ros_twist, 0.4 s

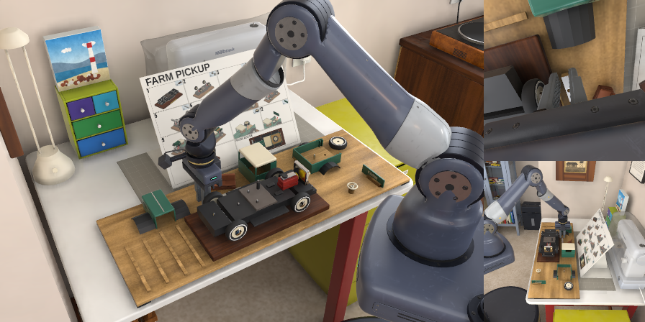R 574 -15 42, 1 1 -100, 84 -55 0, 16. Camera 149 732 822, 31 -73 -61, -92 -39 0

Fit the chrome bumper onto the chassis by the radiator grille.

twist: {linear: {x: 0.003, y: 0.001, z: -0.012}, angular: {x: -0.01, y: 0.01, z: 0.00}}
gripper: {position: 0.001}
